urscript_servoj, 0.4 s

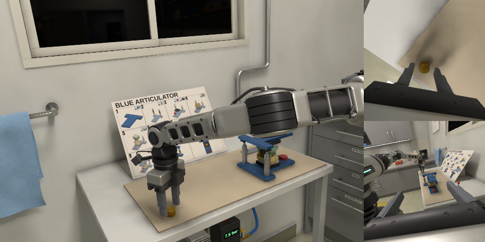R joints 22 26 8 124 -69 89 -37, 342 -116 270, 0 99 -15, 100 1 6, 110. L joints 44 95 -64 69 -79 73 9, 289 662 36, 0 0 -100, 58 -82 0, 50. Torso joints 440. Base. Camera -372 860 474, 90 -34 -28, -38 -92 -8
servoj([0.3804, 0.4462, 0.1403, 2.1692, -1.2035, 1.5554, -0.6448]) # right
rq_move(0) # right
servoj([0.7658, 1.6591, -1.1145, 1.2068, -1.3811, 1.2722, 0.1496]) # left
rq_move(140) # left
set_torso([0.440])
set_base([0.000, 0.000, 0.0000])

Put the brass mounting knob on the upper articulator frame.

servoj([0.7481, 1.6429, -1.1337, 1.1942, -1.3716, 1.2348, 0.1451]) # left
